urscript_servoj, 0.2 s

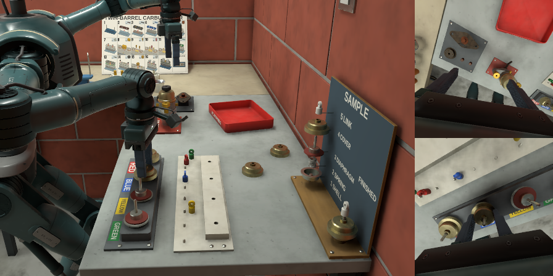R joints 86 94 -89 135 -92 87 -113, 288 -353 55, 1 0 -100, -43 -90 -1, 41. L joints 109 31 -91 92 -73 98 -118, 465 120 205, 0 0 -100, 0 -100 0, 110. Torso joints 340. Base. Camera 186 -1189 504, 27 87 -41, 96 -29 0
servoj([1.5074, 1.6340, -1.5592, 2.3647, -1.6084, 1.5244, -1.9661]) # right
rq_move(160) # right
servoj([1.8998, 0.5452, -1.5810, 1.6106, -1.2813, 1.7182, -2.0547]) # left
rq_move(0) # left
set_torso([0.340])
set_base([0.000, 0.000, 0.0000])

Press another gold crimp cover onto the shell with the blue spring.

servoj([1.4832, 1.6296, -1.5801, 2.3550, -1.6331, 1.4924, -1.9700]) # right
rq_move(181) # right
servoj([1.8994, 0.5395, -1.5816, 1.6031, -1.2812, 1.7197, -2.0566]) # left
set_base([0.000, 0.000, 0.0003])
